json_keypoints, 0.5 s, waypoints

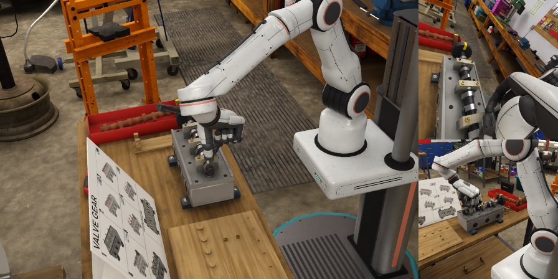R 511 91 155, 1 -1 -100, -63 -78 0, 0, tips 25 54 155, 27 78 158, 9 64 90, -14 61 80, -31 59 73. Base. Camera 758 1172 958, -17 -81 -56, -97 24 -5
{"arm": {"points": [510.1, 92.0, 274.6, 517.7, 98.8, 154.6, 505.1, 83.2, 154.6], "thumb": [25.3, 54.3, 155.3], "index": [26.5, 78.4, 157.5], "middle": [9.3, 63.5, 89.7], "ring": [-14.0, 60.9, 80.1], "little": [-31.4, 59.3, 72.6]}, "base": [0.0, 0.0, 0.000]}

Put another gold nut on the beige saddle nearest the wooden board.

{"arm": {"points": [515.9, 92.8, 272.4, 525.1, 90.8, 152.4, 505.4, 94.4, 152.5], "thumb": [26.7, 63.1, 150.8], "index": [27.9, 69.9, 153.0], "middle": [9.3, 63.6, 89.6], "ring": [-14.2, 61.1, 79.9], "little": [-30.8, 59.3, 72.5]}, "base": [0.1, 0.1, 0.000]}
